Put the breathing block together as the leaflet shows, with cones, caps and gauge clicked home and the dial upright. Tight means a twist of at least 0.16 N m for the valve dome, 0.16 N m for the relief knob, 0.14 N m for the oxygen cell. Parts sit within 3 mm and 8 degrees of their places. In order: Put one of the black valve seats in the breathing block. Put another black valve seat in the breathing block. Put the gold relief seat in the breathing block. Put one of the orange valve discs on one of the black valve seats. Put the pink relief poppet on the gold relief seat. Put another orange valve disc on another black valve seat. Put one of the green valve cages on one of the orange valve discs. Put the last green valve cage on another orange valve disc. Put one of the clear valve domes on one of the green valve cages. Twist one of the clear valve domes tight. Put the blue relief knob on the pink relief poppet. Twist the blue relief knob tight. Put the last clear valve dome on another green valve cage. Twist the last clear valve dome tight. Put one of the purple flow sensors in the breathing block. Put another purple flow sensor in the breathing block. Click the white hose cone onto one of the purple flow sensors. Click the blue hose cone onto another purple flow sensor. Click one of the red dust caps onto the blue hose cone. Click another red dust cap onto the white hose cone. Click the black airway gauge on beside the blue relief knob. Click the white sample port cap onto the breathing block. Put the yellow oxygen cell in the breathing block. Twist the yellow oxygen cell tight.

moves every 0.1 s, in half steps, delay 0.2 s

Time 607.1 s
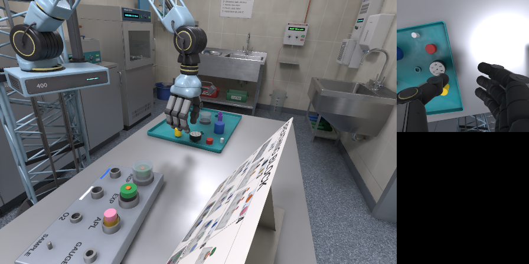C526 R501584440499600499451499413057t500459676i530538678m500539678r470539678e424436478

R580500594501416498500
R581500592502416501500
R582500584502420501500
R579502576501426498500
R560514558501444498500
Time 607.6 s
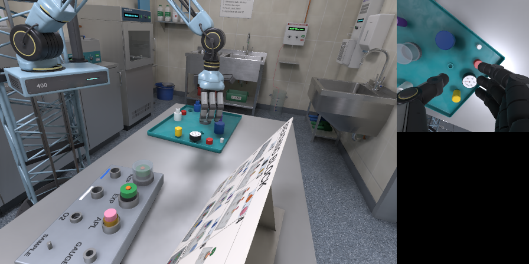C526 R521584465499600499526500403057t500459676i530538678m500539678r470539678e432443481

R539526536501464498500
R518532514501482498500
R506526502
R498514499
hold
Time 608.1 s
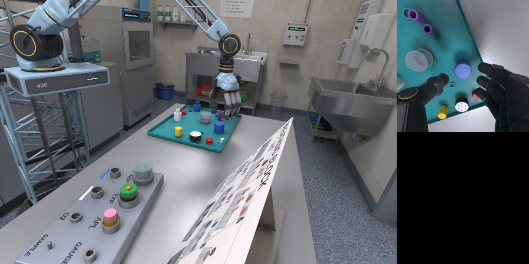C526 R535588478499600499565500424057t500459676i530538678m500539678r470539678e440452482

hold
hold
R501506498
R501516498m500499500r500499500
R500526500
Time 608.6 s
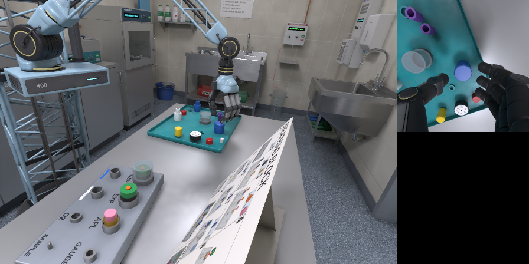C526 R535590478500600500565500424057t500459676i530538678m500539678r470539678e440453481

R500532500t500502500i500499501m500498500e513518490
R500530500t500505500i500496501m500495500r500495500
R499526497t500509500i500492500m500492500r500492500
R497516503t500511500i500490500m500490500r500490500
R498508504t500505500i500495500m500495500r500495500
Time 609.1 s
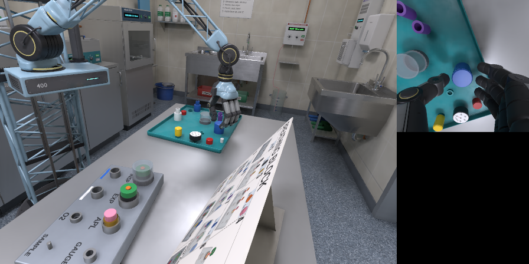C526 R535597478500600500565500424054t500460676i530537678m500537678r470538678e443456480

R498504504t500499500i500495500m500500499r500495500
Rt500504499i500499500m500497499r500499500
Rt500510497i500497499m500494499r500497499
Rt500516495i500495498m500491498r500495498
Rt500516495i500494498m500489498
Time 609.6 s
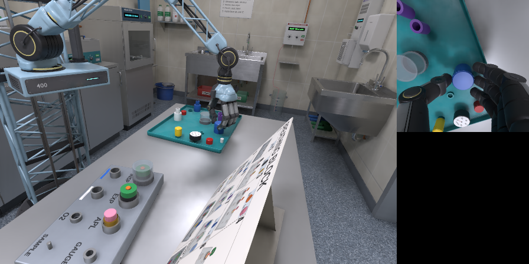C526 R535599479500600500565500424043t500467676i530528678m500533678r470528678e444457480

Rt500514496i500495499m500487497r500496499
R500498500t500512497m500484497r500497500
R498490499
R498474499i500498500m500482496r500498500
R497446497
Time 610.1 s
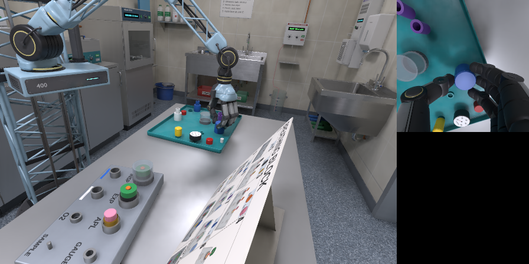C526 R534599479500600500565500424040t500472675i530521676m500536679r470522676e444457480

R496420490500494500500
R485406468500482500500
R471408440502468501500
R455430410501452503500
R447456393499440502500t500510498
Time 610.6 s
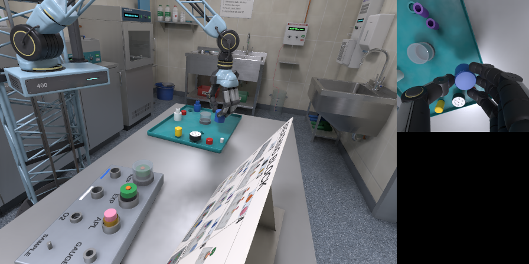C526 R533582474500600499571499430040t500472675i530520676m500536679r470521676e437449479

R444480386500436500500
R445494384502436501500
R443500381501434503500t500509497i500501500m500486497r500501500
R445502384499434502500t500507498i500502500
R442500385500434500500t500506499m500487498r500502501
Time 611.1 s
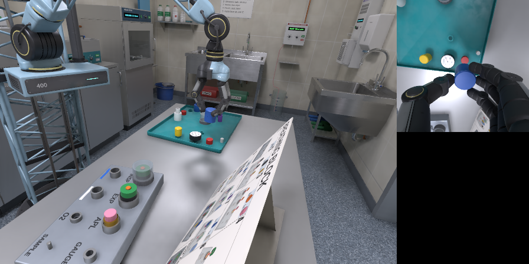C526 R519573446500600500597500477040t500472676i530520676m500535679r470521676e424440461

R443498383500436500500i500502501
R443498381500436500500t500506498m500484496
R444500386500434500500m500488497
R442500385500434500500t500506498i500501500r500501500
R443500383500434500500m500489498e446516421
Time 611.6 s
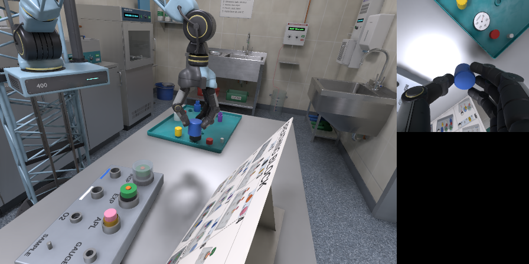C526 R506573419500600500596500529041t500471676i530522677m500535679r470523677e412440441

R443502383499436502500m500487497
R443500383500436500500t500508498i500499500m500486497
R444500386500434500500t500509498r500499500
R444500386500434500500t500510497m500485496
R445500384500434500500i500499499
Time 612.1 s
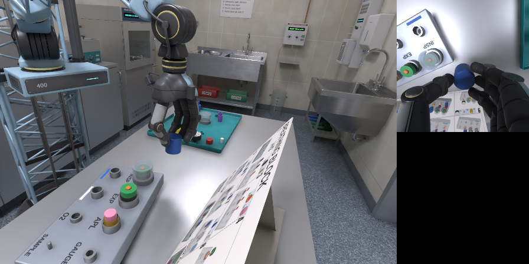C526 R490573386500600501558499581041t500470676i530523677m500534679r470523677e398444422

R445500384500434500500t500509498i500499500m500487497
R443500383500434500500
R444500386498436499500t500508498
R444502390498438499500i500501500m500488497
R448500396500440500500t500507498r500501500
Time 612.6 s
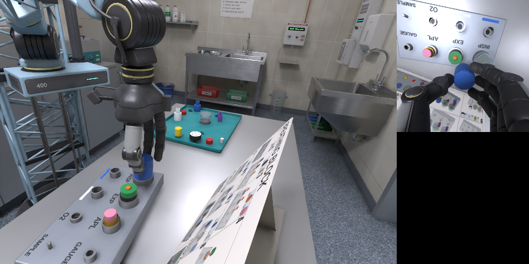C526 R476573355499600502503498600041t500470676i530522677m500534679r470523677e385452405

R460506418500454500500t500506498
R475514446498468499500i500501500
R487518475497484501500m500487497
R498516490t500509498i500499500m500486497r500499500e496516490
R501512498t500511497m500485496r500498499e496510494
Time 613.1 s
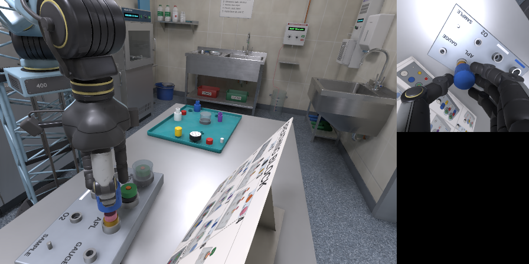C526 R466575334500600501462499592041t500470676i530523677m500534679r470523677e376462393

R500506500500500500500i500498499e499504497
hold
R501498503t500510498m500486497
hold
hold
Rt500508498i500501501m500487497r500501501
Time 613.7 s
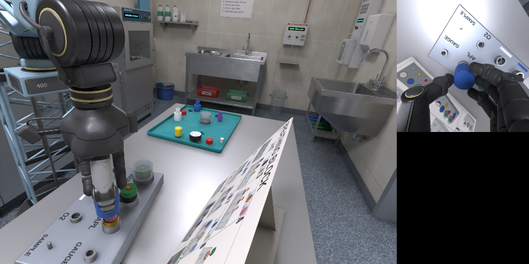C526 R465577334499600501461499592041t500470676i530521676m500534679r470522676e376465392

R502498501500498500500t500507498i500502501m500488497
Rt500506498r500502501
Rt500505498i500502500m500489497
Rt500504499
Rt500505499m500488497
R500504500t500509498i500499500m500486497r500499500
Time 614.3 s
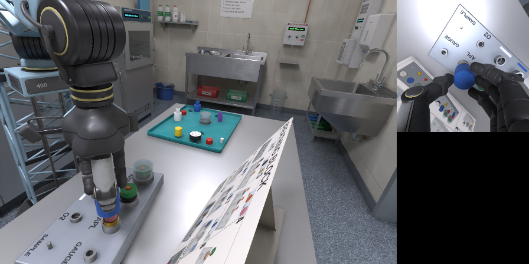C526 R466577334499600501460499592041t500470676i530523677m500534679r470523677e376465392

R501512498504500500500t500512497i500497500m500486497r500498500
R501522498506500500500
R501528498t500511497i500499500m500487497r500499499
R501528498t500508498i500501500m500488497r500501500
R500522500t500505498i500502500m500489497r500502500
